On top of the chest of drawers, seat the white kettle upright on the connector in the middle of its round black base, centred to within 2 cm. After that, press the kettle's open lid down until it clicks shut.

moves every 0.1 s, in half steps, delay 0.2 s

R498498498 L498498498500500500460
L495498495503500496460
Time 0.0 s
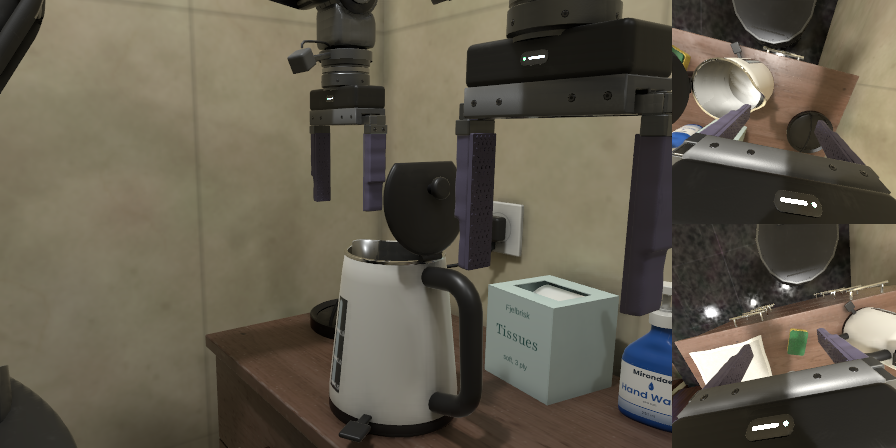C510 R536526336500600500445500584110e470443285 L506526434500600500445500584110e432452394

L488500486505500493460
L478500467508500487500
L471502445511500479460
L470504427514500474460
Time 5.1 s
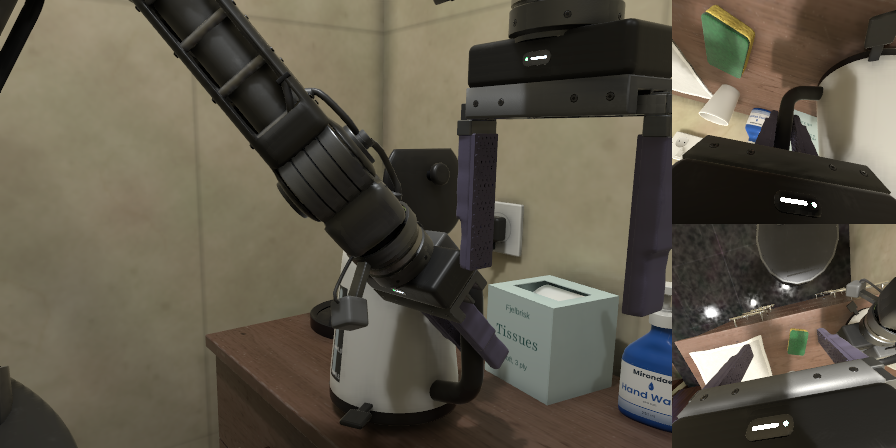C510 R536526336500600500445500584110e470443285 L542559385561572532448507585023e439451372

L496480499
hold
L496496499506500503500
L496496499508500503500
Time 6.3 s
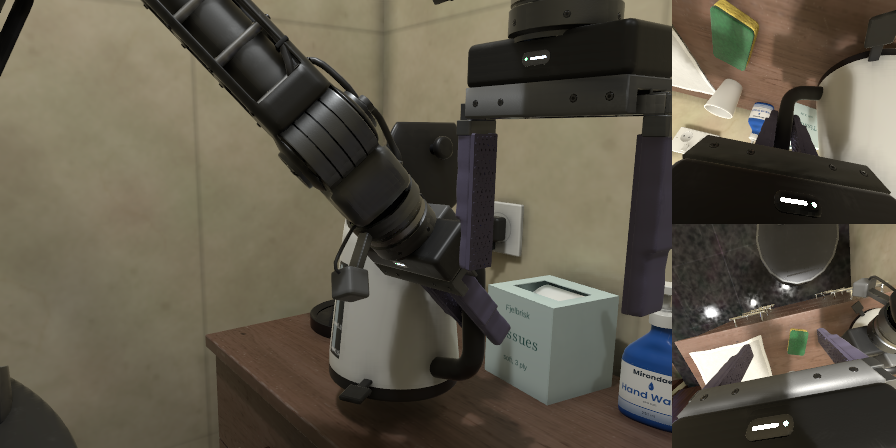C510 R536526336500600500445500584110e470443285 L542552385561572533448505585023e436449373

L493490507506502503500
L490482515506504503500
L484472530506506503500
L477460545504510503500
L473448563504514503500
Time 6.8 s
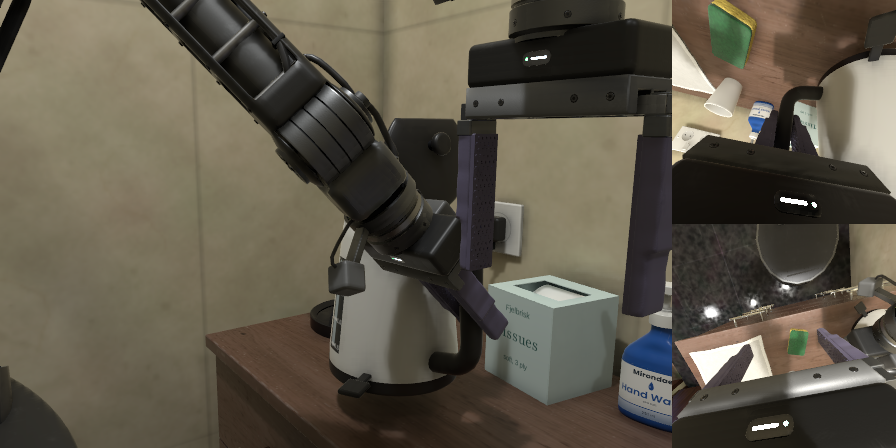C510 R536526336500600500445500584110e470443285 L542551386561572532449505586023e434449375

L468438572506516503500
L465436578506516503500
L466438580506518503500
L466446582506518503500
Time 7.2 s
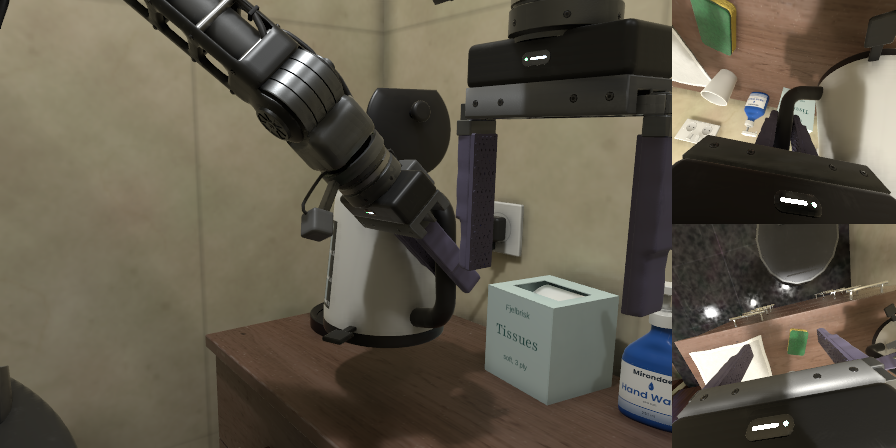C510 R536526336500600500445500584110e470443285 L537541399564572526458505591023e421446385

L466456582506518503500
L466466580505518505500e461508531
L468472586508518503500e471510530
L462480598508518503500
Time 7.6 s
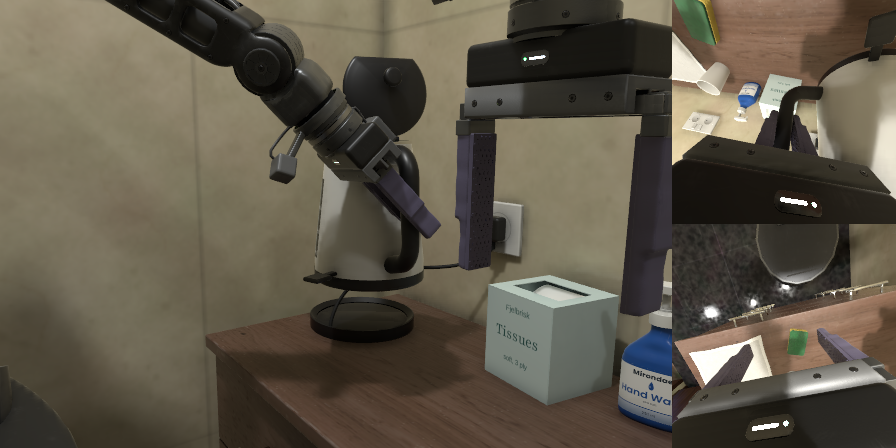C510 R536526336500600500445500584110e470443285 L530530417567572516470506595023e407447394

L459486605508520501500
L457492603508518501500
L458496599508518501500
L460498595508518501500
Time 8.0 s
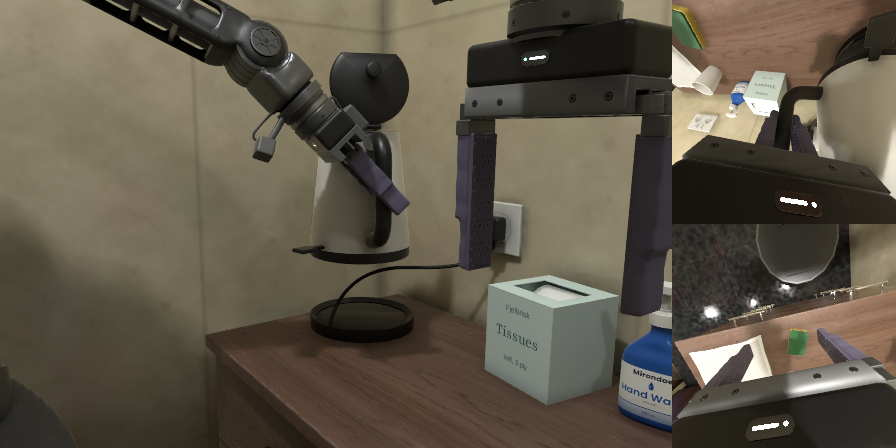C510 R536526336500600500445500584110e470443285 L523527436569572507484506599023e403449400

L464510580508516503500
L469526560508514501500
L475544537506514501500
L477558521506512501500
